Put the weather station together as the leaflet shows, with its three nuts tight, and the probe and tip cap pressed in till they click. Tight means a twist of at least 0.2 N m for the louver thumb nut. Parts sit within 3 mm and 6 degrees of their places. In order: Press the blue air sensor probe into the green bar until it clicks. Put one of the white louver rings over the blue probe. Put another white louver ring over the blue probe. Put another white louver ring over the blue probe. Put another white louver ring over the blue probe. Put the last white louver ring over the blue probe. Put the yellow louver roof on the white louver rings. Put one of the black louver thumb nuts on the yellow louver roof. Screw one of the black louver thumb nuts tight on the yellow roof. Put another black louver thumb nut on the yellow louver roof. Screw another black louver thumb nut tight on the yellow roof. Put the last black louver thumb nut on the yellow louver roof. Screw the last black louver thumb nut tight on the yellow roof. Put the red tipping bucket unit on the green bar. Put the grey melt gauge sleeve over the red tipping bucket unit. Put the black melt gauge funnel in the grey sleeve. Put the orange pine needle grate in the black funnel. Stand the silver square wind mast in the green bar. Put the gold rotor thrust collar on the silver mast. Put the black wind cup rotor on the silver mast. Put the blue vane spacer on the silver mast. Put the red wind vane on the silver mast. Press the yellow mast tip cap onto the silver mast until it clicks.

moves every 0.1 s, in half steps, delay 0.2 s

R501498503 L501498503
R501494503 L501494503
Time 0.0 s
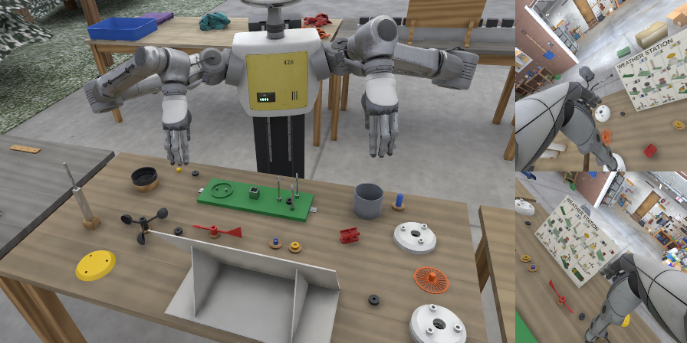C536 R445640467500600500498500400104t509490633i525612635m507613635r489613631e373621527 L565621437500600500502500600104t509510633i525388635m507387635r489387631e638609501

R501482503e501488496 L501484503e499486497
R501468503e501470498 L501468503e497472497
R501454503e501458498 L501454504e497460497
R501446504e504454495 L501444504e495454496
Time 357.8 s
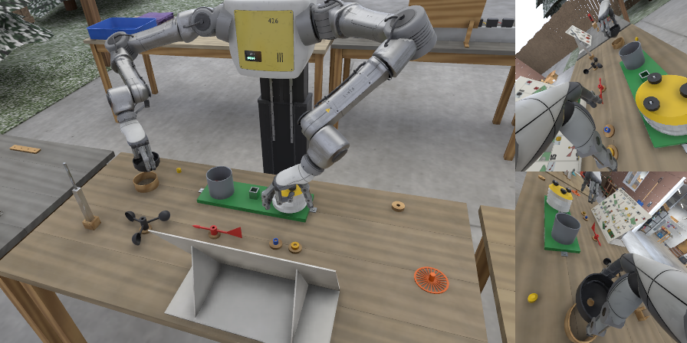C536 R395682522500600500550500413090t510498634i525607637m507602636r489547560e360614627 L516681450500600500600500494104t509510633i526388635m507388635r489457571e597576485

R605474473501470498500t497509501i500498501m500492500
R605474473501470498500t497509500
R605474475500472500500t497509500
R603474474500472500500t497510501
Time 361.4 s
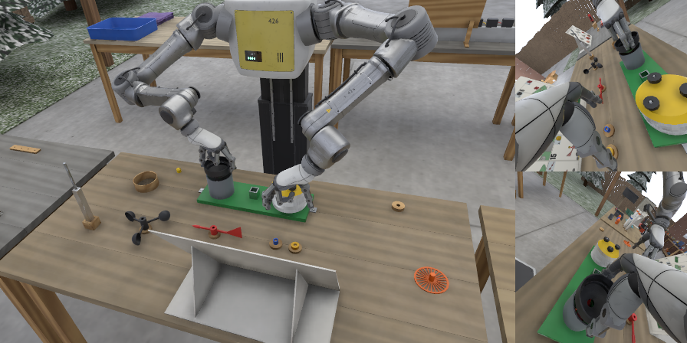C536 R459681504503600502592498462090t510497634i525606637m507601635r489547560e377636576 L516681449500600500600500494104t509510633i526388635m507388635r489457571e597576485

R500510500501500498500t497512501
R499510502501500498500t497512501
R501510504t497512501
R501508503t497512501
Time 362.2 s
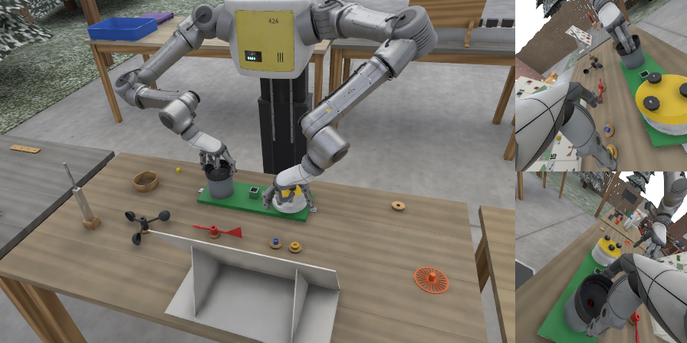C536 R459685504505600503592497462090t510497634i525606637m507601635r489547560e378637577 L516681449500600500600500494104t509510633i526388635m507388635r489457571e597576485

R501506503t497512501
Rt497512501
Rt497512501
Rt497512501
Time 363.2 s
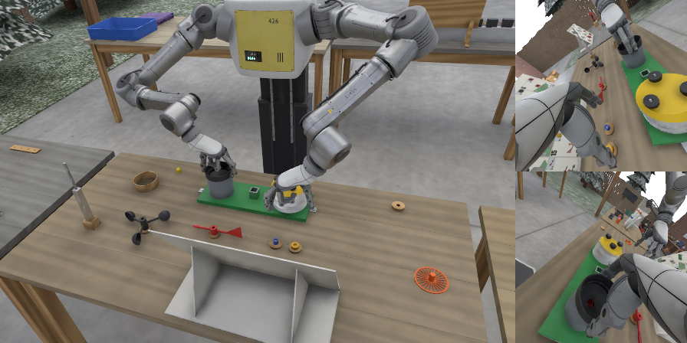C536 R459686504504600503592497462091t510496633i525606637m507602636r489547560e378638577 L518681448500600500600500497096t510504634i525392635m507391635r489457571e598576486

Rt500500501m500502500 L588516455498472499500t502490500i500510500m500510500e539514517
Rt499496500m500505500r500500501 L595518453498468499500t502490500i500510500m500510500e539516517
Rt499495499i500503499m500509500r500498505 L596516451500468500500t502489500i500510500m500510500e536518518
R499490502i501504499r500499505 L596514451500468500500t502490500i500511500m500511500e531522514
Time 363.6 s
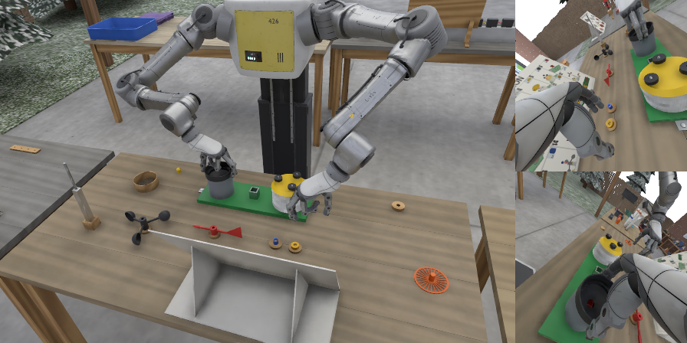C536 R460686504505600503592497462095t509494634i525606637m507603636r489547560e378638577 L533684440500600500599500514069t512490634i525405635m507405635r489457571e606578489

R499476502t500499500i501505499r500499506 L596516451498468499500t501491500i500511500m500511500e525520512
R499464502r500499506 L595516453498468499500t501492500i500511500m500511500
R499460504 L595516453498468499500t500499500i500503500m500503500
R495458503500502500500i500502499r500499503 L595516453500468500500t500497499i500502499m500502499r500500499
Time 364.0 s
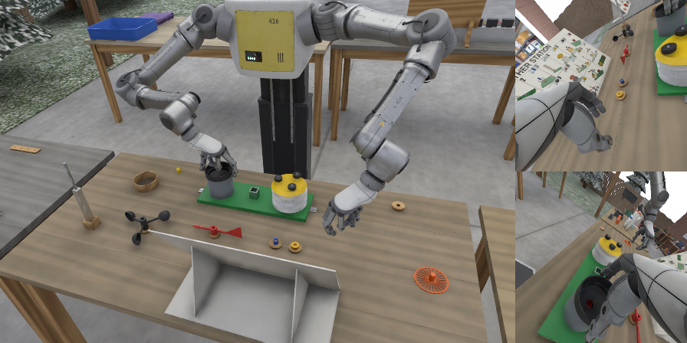C536 R460684504505600503592497462104t509489633i526611635m507612636r489545566e378637577 L553688429500600500593500537043t514478634i525419635m507419635r489457571e613581493

R490458499500506500500 L596516451498468499500t500501500i500501500m500502500r500499500e511532506
R473466491500512500500r500499501 L596516451499468497500t500497500i500504500m500505500e503530499
R445474482499518502500 L593514452499470497500r500500501e497530497
R420490474499522502500 L591512454498470499500t501496500i500503500e493536496
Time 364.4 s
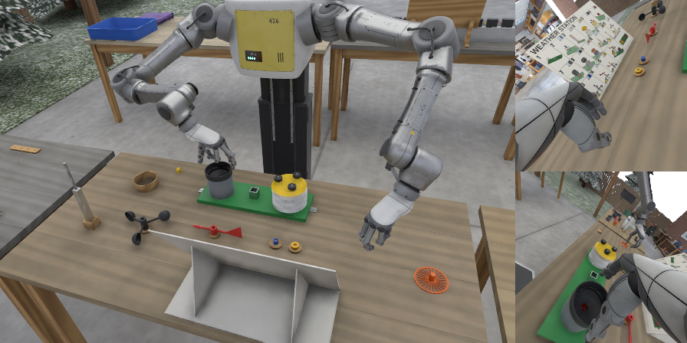C536 R459676503505600503592497460104t509490633i526608636m507612636r489544571e376633576 L574692419499600500582500557033t515474634i525424635m507424635r489457571e618587496

R409508470499524502500 L588514455498470499500m500501500r500500499e494548498
R402518466499526504500 L578512460498474499500t500501500r501500500e492550498
R400520465499526504500 L565512468498478499500t499500500r501500500e489546496
R405520469497526503500 L547508477499482497500t500495499i500502499m500503499r500500499
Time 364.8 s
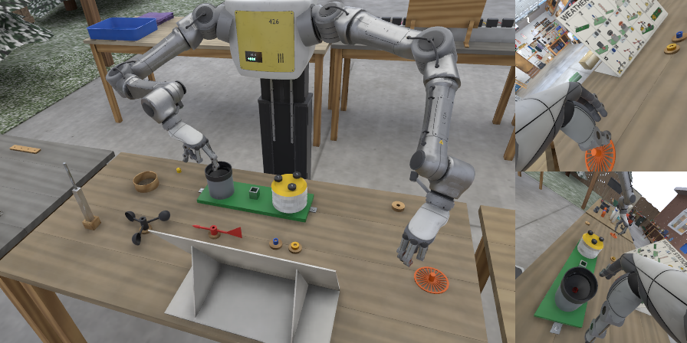C536 R444674498504600502585498447104t509490633i525608636m507612636r489543571e371629581 L594695408499600500567500574026t515471634i525428635m507428635r489456571e619594496

R407518470497524503500 L530502485499488497500t500501500i500499500m501500500r499500500
R418516473499522504500 L517498493498494499500t500497500i500502500m500501500r499500499
R433512478499518504500 Lt500502501i500499501m500498501r500500501
R451508484499514502500
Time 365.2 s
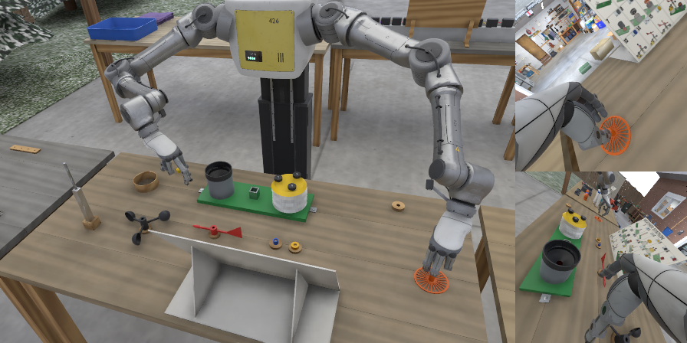C536 R424678490502600500573499432104t509490633i525608636m507612636r489543571e369628587 L605698402500600500557500582023t515469633i525429635m507430635r489456571e617600495

R467506491499508502500
R480502496499504502500
R492500499
hold
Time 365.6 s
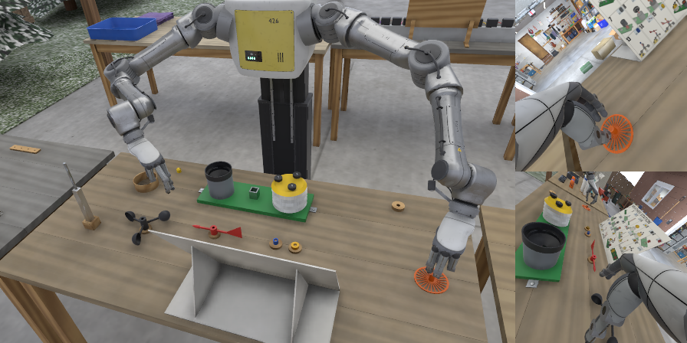C536 R413681486501600501566500425104t509490633i525608636m507612636r489543571e368627588 L606698402500600500556500583026t515470634i525428636m507428636r489456571e617601495

hold
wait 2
L497496503
L495496503
hold
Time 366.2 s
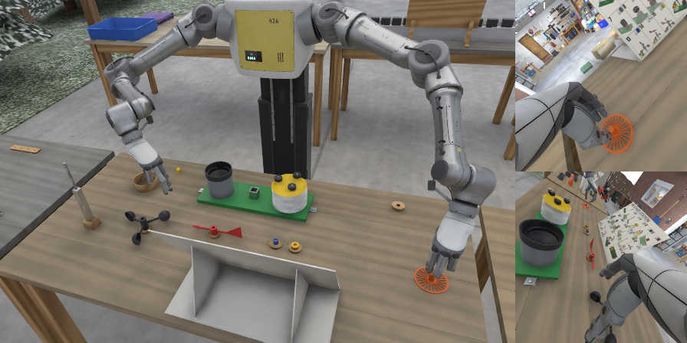C536 R412681486500600500566500425104t509490633i525608636m507612636r489543571e368627588 L606698402500600500556500583026t515470634i525428636m507428636r489456572e617601495

hold
L499496504
hold
L501504504
L501518504
L501532504501500498500
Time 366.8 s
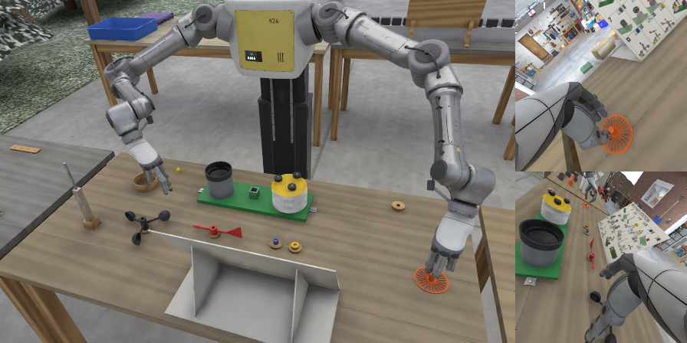C536 R412681486500600500566500425104t509490633i525608636m507612636r489543571e368627588 L606698402500600500556500583026t515470634i525428636m507428636r489456572e617601495

L501536503
L499534504
L499522504
L499512504
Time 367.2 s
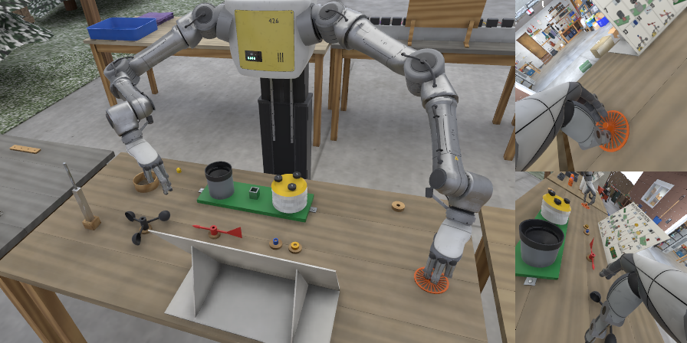C536 R412681486500600500566500425104t509490633i525608636m507612636r489543571e368627588 L606705402500600501556499583026t515470634i525428636m507428636r489456572e615607495

hold
hold
L499496504t500498500i500502500m500502500
Lt501494500i500506500m500505500
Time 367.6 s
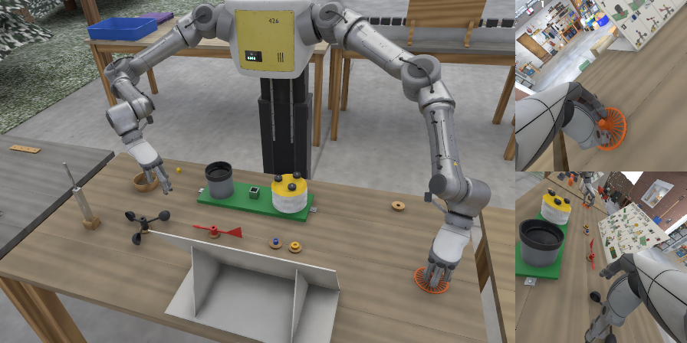C536 R412681486500600500566500425104t509490633i525608636m507612636r489543571e368627588 L606708402500600500556499583026t515470634i525428636m507428636r489456572e613611495

Lm500506500
Lt501495500i500506500m500506500
Lt501496500i500506500m500506500
Lt501496500i500506500m500506500
Lt501496500i500506500m500506500
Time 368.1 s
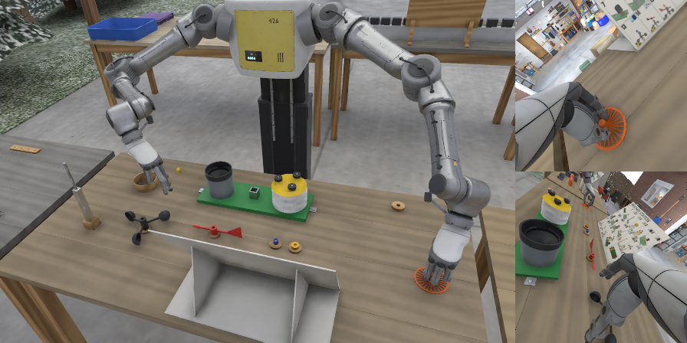C536 R412681486500600500566500425104t509490633i525608636m507612636r489543571e368627588 L606708402501600500556499583014t516465634i525435636m507434636r489456572e613610495

Lt500499499i500503499m500501499
Lt501495498i499503498m500502498r500500499
Lt501491497i499503498m500503498r500500497
Lt501491498
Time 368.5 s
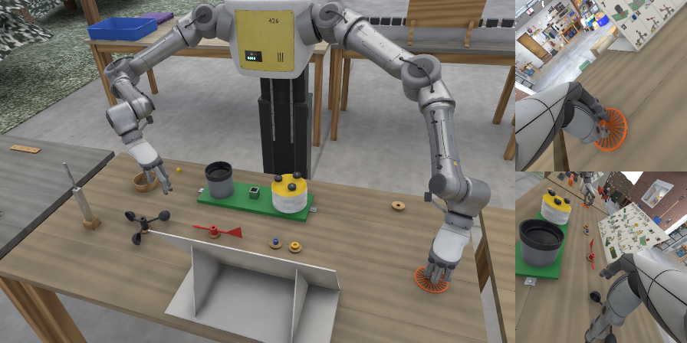C536 R412681486500600500566500425104t509490633i525608636m507612636r489543571e368627588 L606708402501600500556500583007t516463635i526440636m507439636r489456572e613610495

Lt501493498r500500497
Lt500493498r500500497
Lt500493498r500500497
Lt500493498r500500497
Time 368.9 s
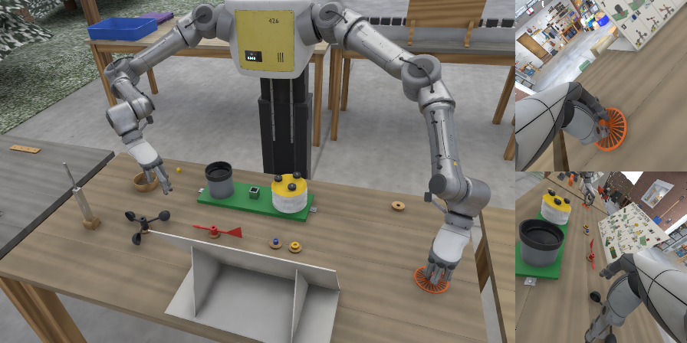C536 R412681486500600500566500425104t509490633i525608636m507612636r489543571e368627588 L606708402500600500556499583006t517462634i526439635m507439635r489456568e613610495

hold
L497482503t500493498r500499497
L494468504500502500500
L475456511500510500500e509460499
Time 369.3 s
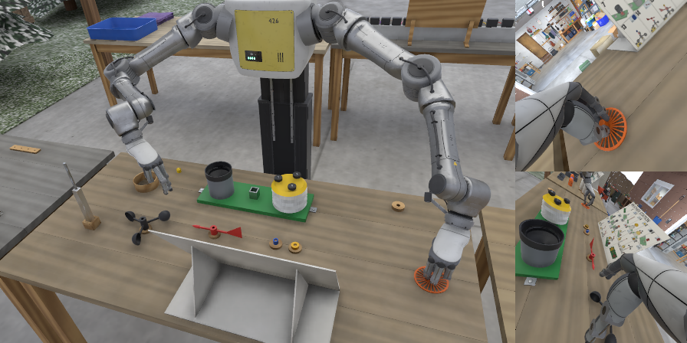C536 R412681486500600500566500425104t509490633i525608636m507612636r489543571e368627588 L606708402500600500556499583006t517462634i526439635m507439635r489456565e613610495

L453452521500518500500t500493498r500499499e509450497
L428452527500524500500
L409458534500528500500
L400466537500530500500
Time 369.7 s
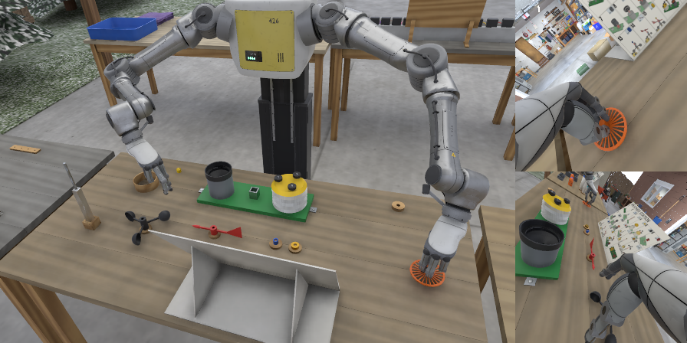C536 R412681486500600500566500425104t509490633i525608636m507612636r489543571e368627588 L601700404501600500562500579006t517462634i526439635m507439635r489455562e616602495

L397470538500532500500e489472490
L395474538501532503500e483476488
L395474538501532503500e478482484
L395476539502530501500e474486483
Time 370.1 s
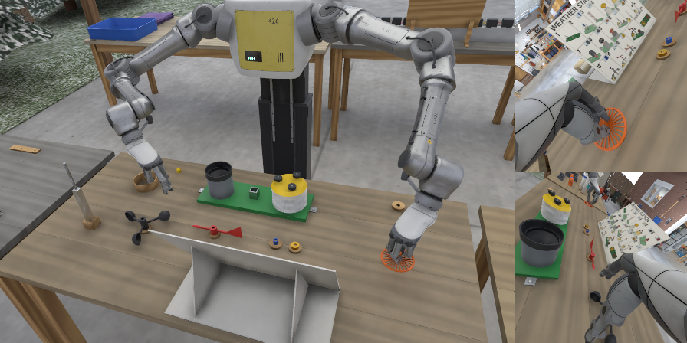C536 R412681486500600500566500425104t509490633i525608636m507612636r489543571e368628588 L582694411501600499577500564006t517462634i526439635m507439635r489454562e617592495

L395478539500530500500e471490480
L396480542500532500500e466492481
L400478543500532500500e464490480
L400478548502530501500e464494480
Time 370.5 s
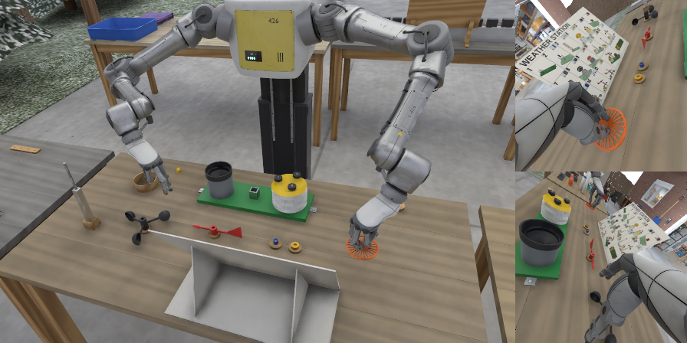C536 R412681486500600500566500425104t509490633i525608636m507612636r489543571e368627588 L560689418501600499589500545006t517462634i526439635m507439635r489454562e613587492

L402478550501530503500e464494482
L406480556499530502500
L406478558500530500500
L407478560500530500500e457492482
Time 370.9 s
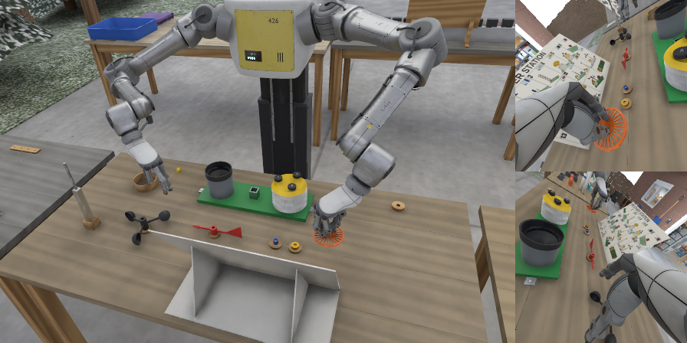C536 R412681486501600500566500425104t509490633i525608636m507612636r489543571e368627588 L538685428500600499597500524006t517462634i526439635m507439635r489454562e607584489

L410480563502532501500e457494484
L413478566502532501500e455496483
L416480570500530500500e455498483
L417480574499530502500e454496485
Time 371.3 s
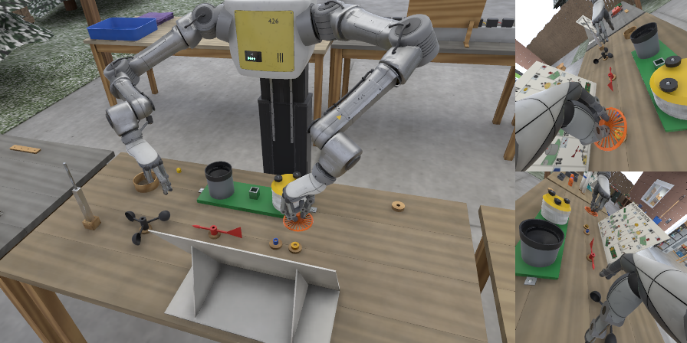C536 R412681486500600500566500425104t509490633i525608636m507612636r489543571e368627588 L519681440500600499600500501006t517462634i526439635m507439635r489454562e599581485

L421478575501530503500e451498484
L424480578502530501500e446498485
L425480581500530500500e447498487
L429480584500532500500e445498488
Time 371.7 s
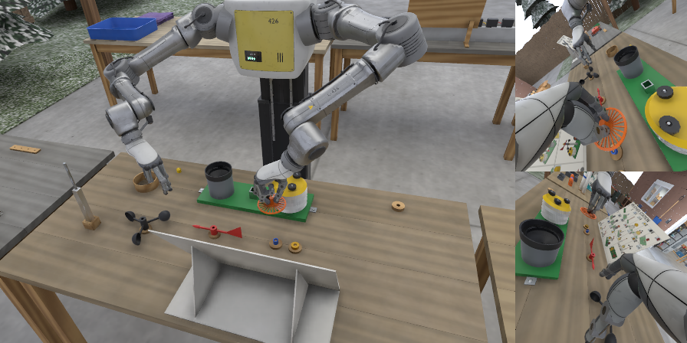C536 R412681486501600500566500425104t509490633i525608636m507612636r489543571e368627588 L501677455500600499598500479006t517462634i526439635m507439635r489454562e590579482

L430480585500532500500e442498490
L430480587501530503500e440500491
L432482587501530503500
L432484585500530500500
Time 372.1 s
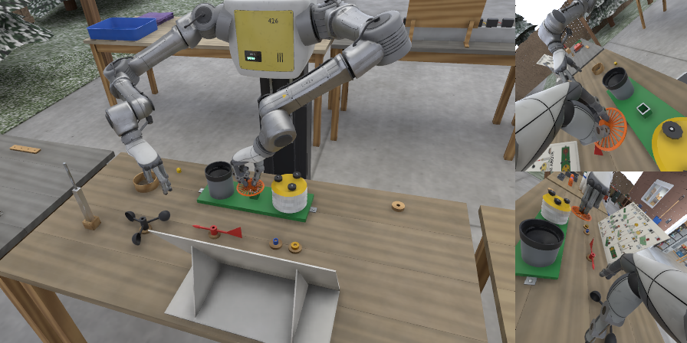C536 R412681486501600500566500425104t509490633i525608636m507612636r489543571e368627588 L486673471500600499590499457006t517462634i526439635m507439635r489454562e578576480

L432488585500530500500e428510496
L435494584501530503500e423512498
L439498579501528503500e424518501
L452510564500522500500
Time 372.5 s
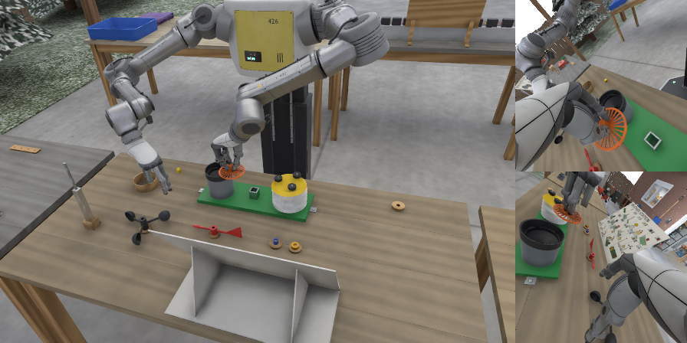C536 R411681486501600500566500425104t509490633i525608636m507612636r489543571e368627588 L471670489500600499579500439006t517462634i526439635m507439635r489454562e564576479

L466518548500518500500
L483522528
L496522511501504503500
L503514503
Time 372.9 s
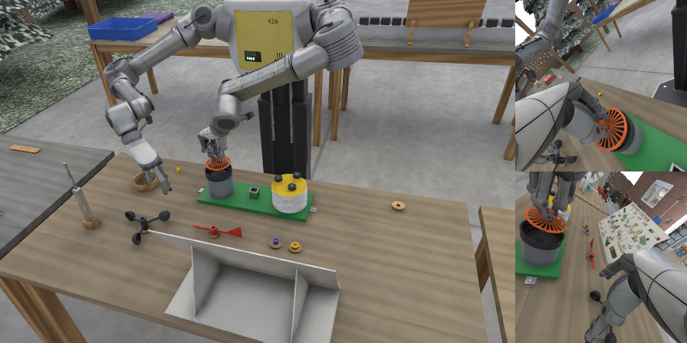C536 R411681486501600500566500425104t509490633i525608636m507612636r489543571e368628588 L459673503500600499567500426006t517462634i526439635m507439635r489454562e550579480

hold
hold
hold
hold
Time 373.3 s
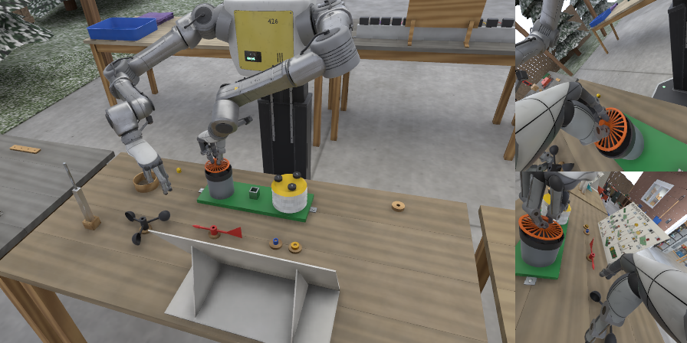C536 R412681486501600500566500425104t509490633i525608636m507612636r489543571e368628588 L459676504499600500566501424006t517462634i526439635m507439635r489454562e549582479

hold
L506500500
L507500498
hold
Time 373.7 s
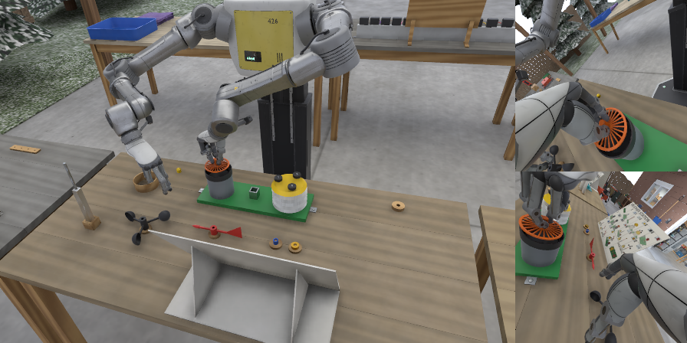C536 R411681486501600500566500425104t509490633i525608636m507612636r489543571e368628588 L459676504499600500566501425006t517462634i526439635m507439635r489454562e549582479

hold
L501500503
L503506503498500499500
L504510501
L504512501
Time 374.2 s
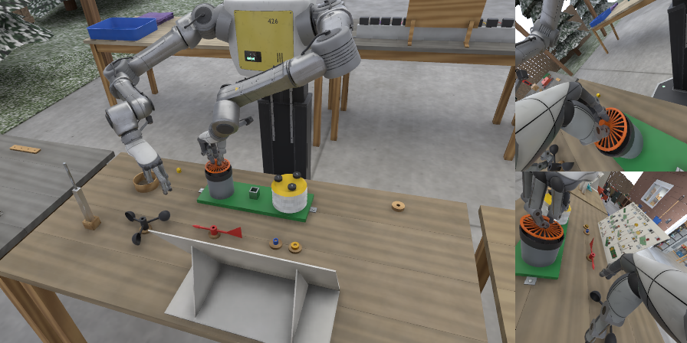C536 R411681486501600500566500425104t509490633i525608636m507612636r489543571e368628588 L459676504498600500566501425006t517462634i526439635m507439635r489454562e550582479

L502512501
L502510501
L502508501
L503512503
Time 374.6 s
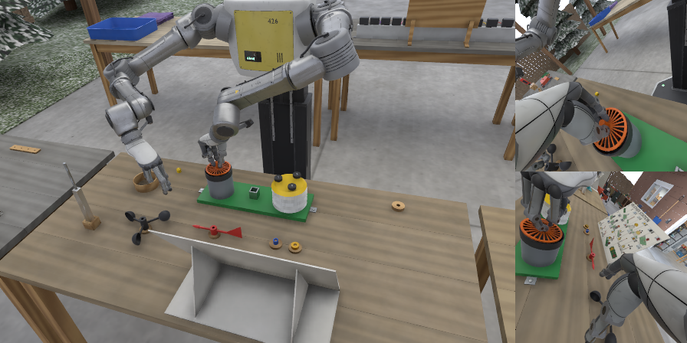C536 R411681486501600500566500425104t509490633i525608636m507612636r489543571e368628588 L459679504499600499566500425006t517462634i526439635m507439635r489454562e549584479

L503516503e492516499
L503514503e494514500
L503510503e494510500
hold
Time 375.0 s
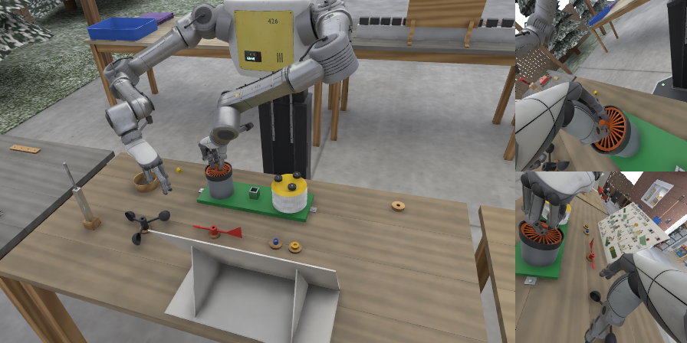C536 R411681486501600500566500425104t509490633i525608636m507612636r489543571e368627588 L459682504499600499566500425006t517462634i526439635m507439635r489454562e549586479

L502500501
hold
hold
R493496502496498501500t501504501i500503499m500499500 Lt500495499i500502500
R480492502491494503500t501507501i500500499m500495500 Lt500498500i500501500m500501500
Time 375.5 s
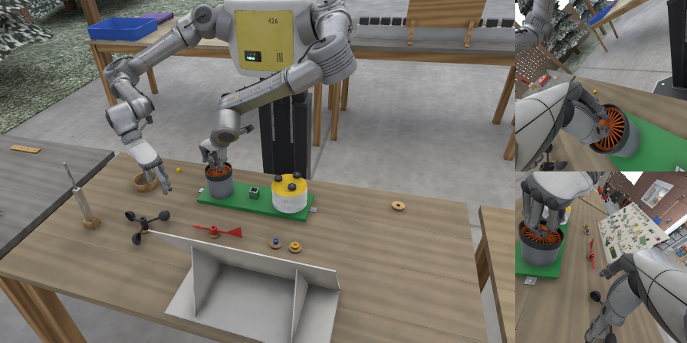C536 R411681486501600500566500425104t509490633i525608636m507612636r489543571e368627588 L459683504499600499566500425006t517462634i526439635m507439635r489454562e548586479

R465490503486488506500t502510501i500496499m500492500 Lt500501500i500500499m500499500
R454488504480484508500t502510500i500494499m500490500 Li500499500
R442486504476482509500t502510500m500490500 Lt500501500m500499500
R438482503474480510500t502509500i500495499m500489500 Lt500501500i500499500m500499500
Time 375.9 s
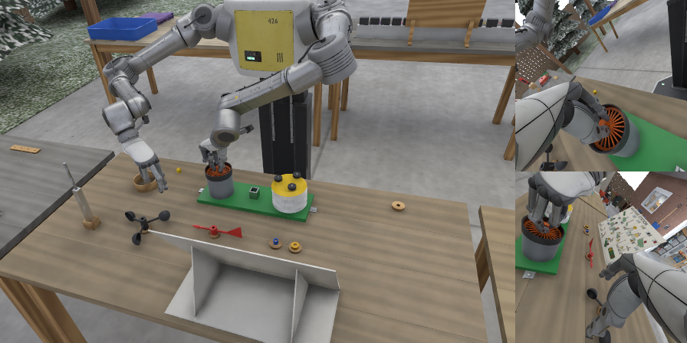C536 R407680486499600494569497428093t510497634i525605637m507607636r489543571e367626590 L459683504499600499566500425008t516463634i526439636m507439636r489454562e548586479

R436482504472480514500t502510500i500493500m500489500 Lt500503500i500497500m500496500
R436484504472482516500t502510500i500491500m500489500 L504496501t499506500i500493500m500492500r500501503
R436486504474482515500t502510500i500490500m500490500 L504482501t499505500r500501505
R436484504474482517500t502510500i500489500m500490500 L503468503t500502500m500496500r500501506
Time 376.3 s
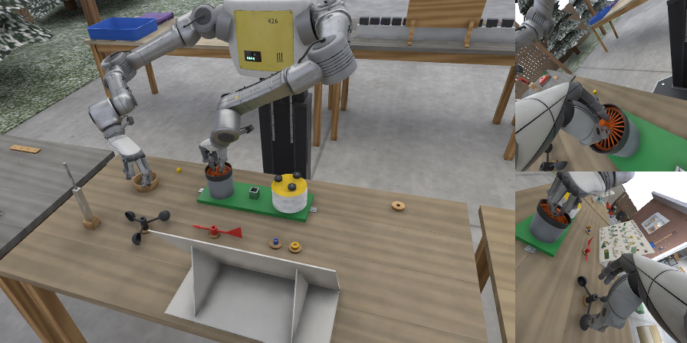C536 R394677486493597475579490440069t512510634i525597636m507593636r489543571e364623598 L459683504499600499566500425011t516464634i526437635m507437636r489454562e548586479

R438484503474482517500t501509500i500489500m500494500 L501462503r500501506
R436484504473484519500t500502500i500490500m500494500 L504460501
R436486502473486519500t500502500i500495500m500495500 L511458493500494500500e513472500
R438486503472486520500m500498500 L523456482500488500500r500500501e525464500
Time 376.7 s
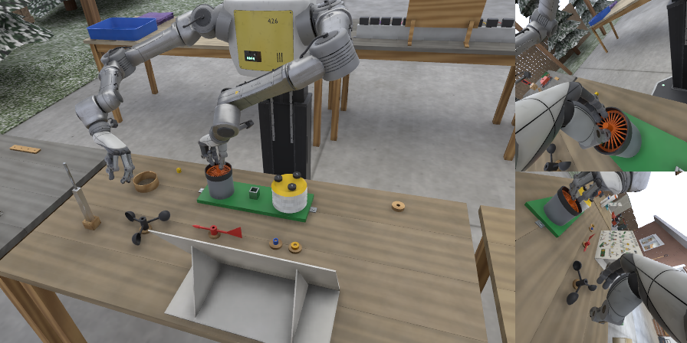C536 R379674485487588455588489453044t514522634i525583636m507581636r489543571e362621605 L459678504499600499566500425022t515468634i526431636m507430636r489456569e549583479

R442486504474486521500t500506499i500497499m500497499r500500498 L541458463500480500500e549464499
R446486504477488520500t500501500i500499500m500499500r501500500 L562462446501474498500m500501500e570470499
R455488502480492517500t500502500i500498500m500498500 L575470432501472498500e584476502
R466492502483494513500t500499500i501500500m500501500r500500501 L580480427502470501500e580480505
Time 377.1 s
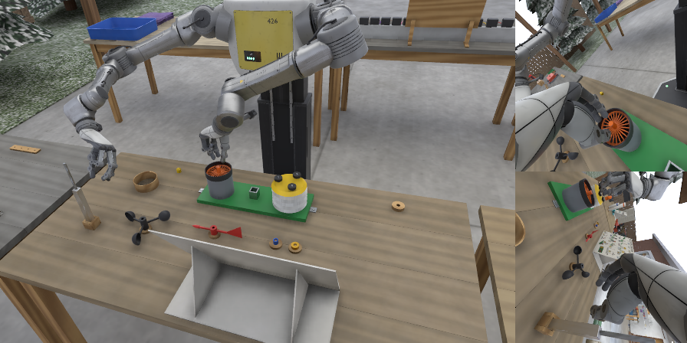C536 R365671485481576437593493464036t514525634i525577635m507577635r489543571e362622610 L463670500499600499572500430022t515468634i526431636m507430636r489456571e556575479

R477494501489496509500 L580484427500470500500e577484508
R485496501494498506500t500499500i500501500 L580486427501470498500e579492511
L578484427501470498500e572494513
L581484425501470498500e568492516
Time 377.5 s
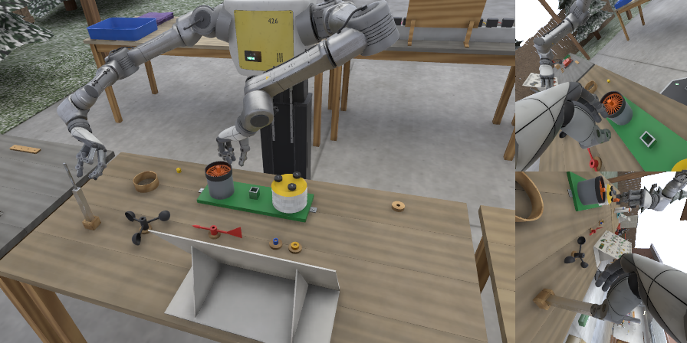C536 R357668485478565427595498470034t514525634i526576635m507576635r489543571e363624612 L479665484499600499585500447021t515468634i526431636m507431636r489456571e574569481

L580484427501472498500e561492518
L580486427500472500500
L578486429498472499500
R502496501 L572486433499472497500
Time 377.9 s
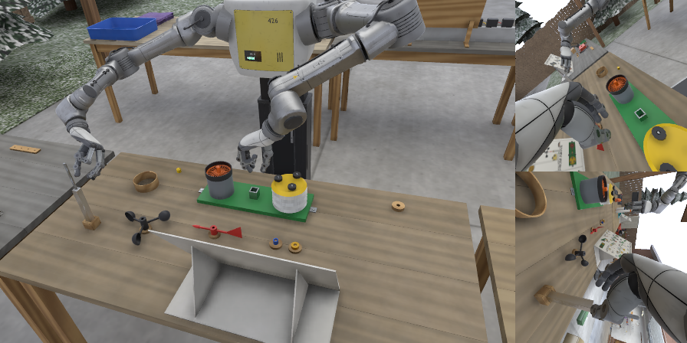C536 R356668485477564427595499470035t514525634i525577635m507577635r489543571e363625612 L496662469500600500594500467021t515468634i526431636m507431636r489456571e590567484

L562488444501476498500e528498511
L550492457500482500500e520498509
L535492469498488499500
L523494482498492499500
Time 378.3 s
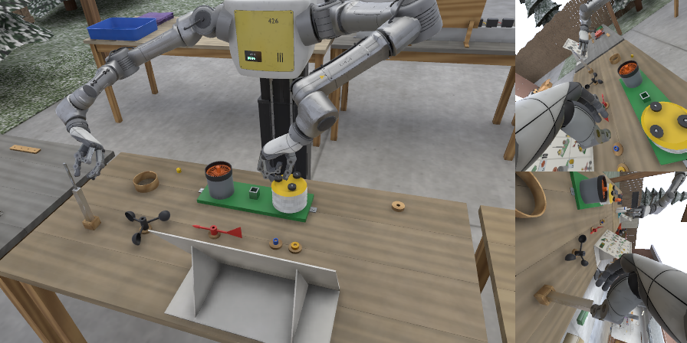C536 R356668485477564427595500470035t514525634i525577635m507577635r489543571e363625612 L510659455500600500599500486021t515468634i526431636m507431636r489456571e600567488

L511496491
hold
hold
hold
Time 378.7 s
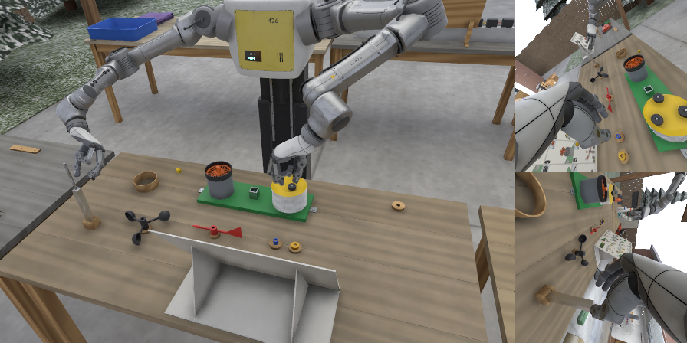C536 R356668485477564427595499470035t514525634i525577635m507577635r489543571e363625612 L516658449500600500600500493021t515468634i526431636m507431636r489456571e603566490

hold
hold
R504496501 L501498504
hold
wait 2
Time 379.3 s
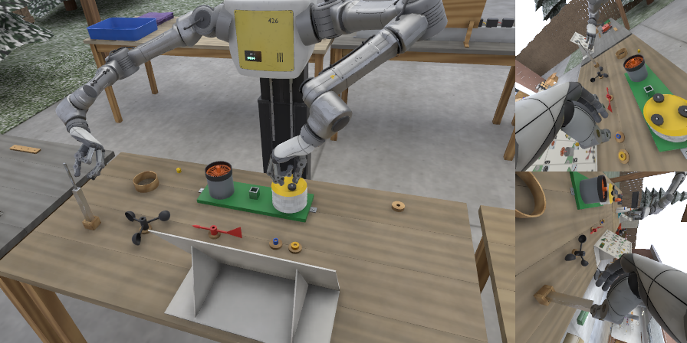C536 R356668485477564427595499470035t514525634i525577635m507577635r489543571e363624612 L515658450501600500600499492021t515468634i526431636m507431636r489456571e603566490

R499508489
R495518477
R492526468
R491528463499500502500
R492526468
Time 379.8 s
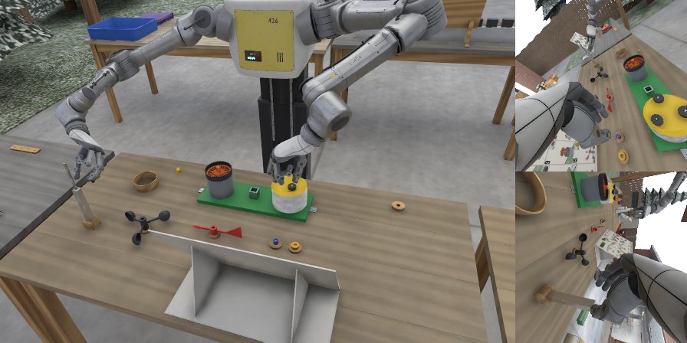C536 R355670482477564427595499470035t514525634i525577635m507577635r489543571e364626609 L515658450501600499600499492021t515468634i526431636m507431636r489456571e603566490

R493522475
R495514482
R499510489
R499502496
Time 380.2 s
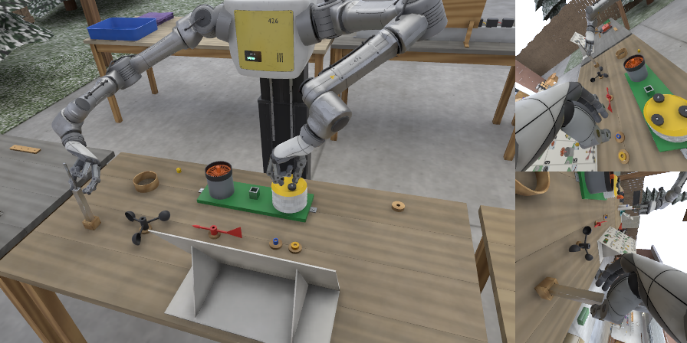C536 R353676475477564427595500470035t514525634i525577635m507577635r489543571e367631600 L515658450501600500600499492021t515468634i526431636m507431636r489456571e603566490

hold
hold
Rt500501500i500498500m500499500
Rt501504500i500495500m500495500
